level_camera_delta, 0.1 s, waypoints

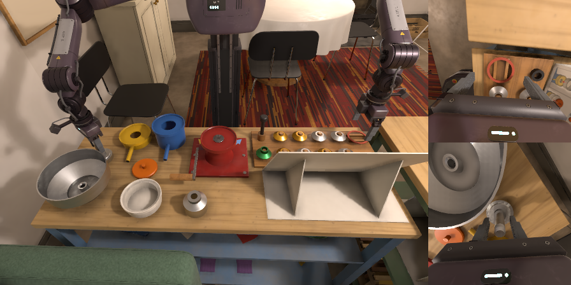R -471 634 635, 0 100 0, -75 0 66, 45. L 543 629 694, 0 100 0, -4 0 -100, 110. Base. Camera 691, -3 70 71, 100 4 0

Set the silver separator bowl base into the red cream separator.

R500500500501501500465 L500500500500500500500 B499500500
